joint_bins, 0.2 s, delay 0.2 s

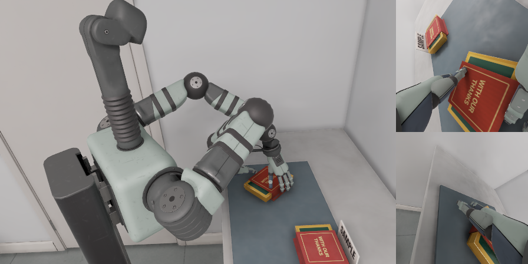R joints 113 -10 51 110 50 24 15, 419 48 19, -8 0 -100, 97 21 -7, 41, tips 58 73 73, 29 123 78, 5 132 82, -18 124 78. L joints 111 -6 42 74 27 -24 -96, 536 -30 45, 22 35 -91, 6 93 37, 18, tips 59 -74 72, 26 -101 97, 5 -107 103, -16 -101 98. Torso joints 754. Base. Camera -89 -620 799, 41 74 -53, 83 -54 -11

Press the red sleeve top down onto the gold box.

128 126 129 127 129 127 129 129 128 128 128 128 128 128 128 128 128 128 127 129 128 127 128 127 128 128 128 75 128 128 129 128 128 128 128 128 128 128 128 128 128 128 128 128
